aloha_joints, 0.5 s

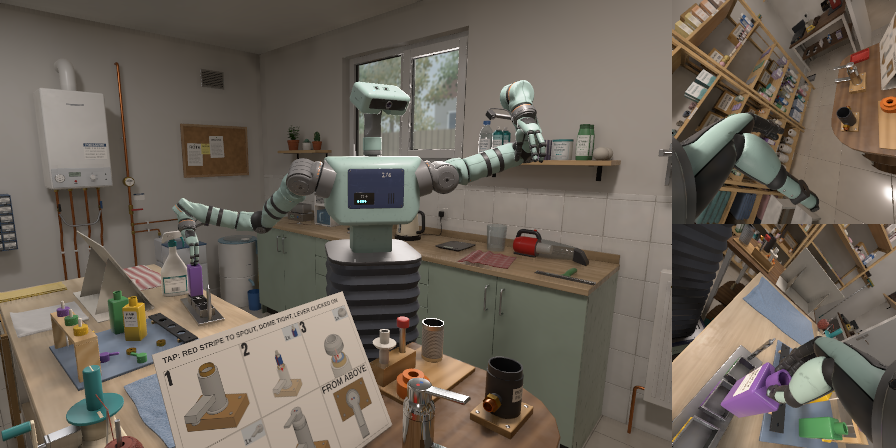R joints -40 31 83 79 136 -140 -37, -82 -638 196, 0 -1 -100, 94 35 0, 17, tips 13 25 105, 18 55 105, 3 55 105. L joints -7 104 50 118 137 -109 72, 316 366 562, 0 0 -100, -100 0 0, 81, tips 13 10 103, 18 -89 104, 3 -90 105. Torso joints 454. Base. Camera 1360 -246 571, -98 9 -17, 9 100 -1
[-0.123, 1.813, 0.878, 2.065, 2.396, -1.894, 1.252, 1.00, 0.013, 0.010, 0.103, 0.018, -0.089, 0.104, 0.003, -0.090, 0.105, -0.703, 0.545, 1.447, 1.385, 2.381, -2.451, -0.646, 0.21, 0.013, 0.025, 0.105, 0.018, 0.055, 0.105, 0.003, 0.055, 0.105, 0.454, 0.000, 0.000, 0.000]

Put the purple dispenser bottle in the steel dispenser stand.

[-0.123, 1.814, 0.878, 2.064, 2.397, -1.895, 1.252, 1.00, 0.013, 0.010, 0.103, 0.018, -0.089, 0.104, 0.003, -0.090, 0.105, -0.752, 0.535, 1.381, 1.353, 2.411, -2.431, -0.771, 0.02, 0.014, 0.036, 0.102, 0.017, 0.047, 0.103, 0.003, 0.051, 0.104, 0.454, 0.000, 0.000, 0.000]
